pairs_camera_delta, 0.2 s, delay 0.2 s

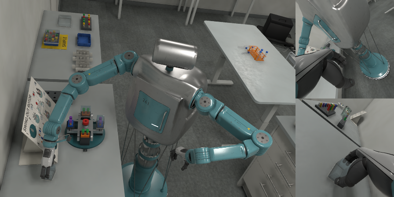R -497 363 1427, -18 74 64, -10 64 -76, 55, tips 15 12 124, 22 82 125, 4 83 125. L 155 324 1419, -18 74 64, 54 62 -57, 53, tips 15 -13 124, 21 -81 125, 4 -81 125. Base. Camera 1329, 18 -75 -64

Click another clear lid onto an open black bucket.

R: position x=+20 y=-88 z=-20 rotation rx=+0.3 ry=-1.4 rz=-1.2 grip=-15 thumb thumb_x=+3 thumb_y=+31 thumb_z=-6 index index_x=-1 index_y=-19 index_z=-3 middle middle_x=+0 middle_y=-10 middle_z=-2 | L: position x=+0 y=+0 z=+0 grip=-1 thumb thumb_x=+0 thumb_y=+0 thumb_z=+0 index index_x=+0 index_y=+0 index_z=+0 middle middle_x=+0 middle_y=-1 middle_z=+0 | base forward=+0 left=+0 turn_left=+0.0
